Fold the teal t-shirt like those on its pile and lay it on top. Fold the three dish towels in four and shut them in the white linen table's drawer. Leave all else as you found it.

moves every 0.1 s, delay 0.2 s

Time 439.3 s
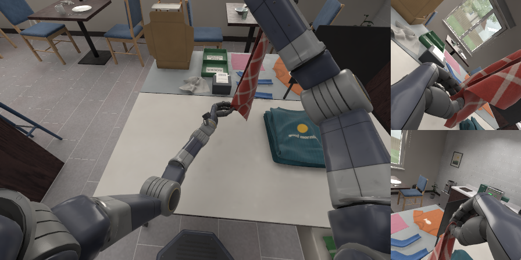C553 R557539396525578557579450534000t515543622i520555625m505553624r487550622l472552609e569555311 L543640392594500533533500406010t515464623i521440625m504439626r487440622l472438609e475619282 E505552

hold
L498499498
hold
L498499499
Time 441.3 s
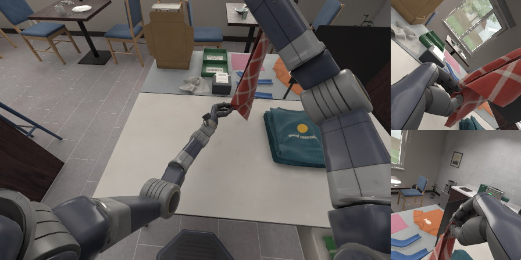C553 R557539396525578557579450534000t515543622i520555625m505553624r487550622l472552609e569555311 L543639391594500533533500406000t516458622i521445625m504444624r487447622l472445609e475620281 E505552

Lt502485494i499512496
Lr500501500l501501500
Lr500501500
Lt502484493i499512495m501503499l500501500
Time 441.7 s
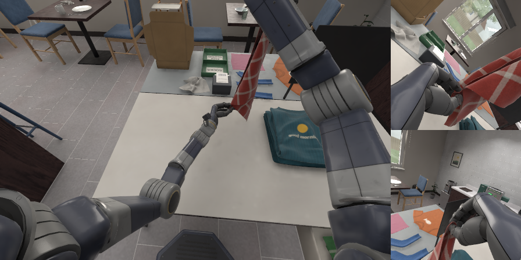C553 R557539396525578557579450534000t515543622i520555625m505553624r487550622l472552609e569555311 L543639391594500533533500406000t515457622i522444625m504446624r487448622l472446609e475620281 E505552

Lr500501500l500501500
hold
Lm500503499
hold
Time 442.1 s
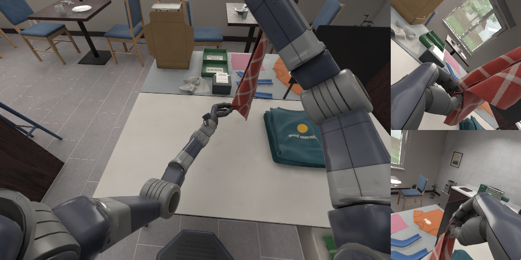C553 R557539396525578557579450534000t515543622i520555625m505553624r487550622l472552609e569555311 L543639391594500533533500406000t515457623i522445625m505446624r487449622l472448609e475620281 E505552

hold
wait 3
R499501498500498500500 L492498498500501500500
R499503497499497500500 L483497498500504501500
R499506496499496499500 L474496499500507502500
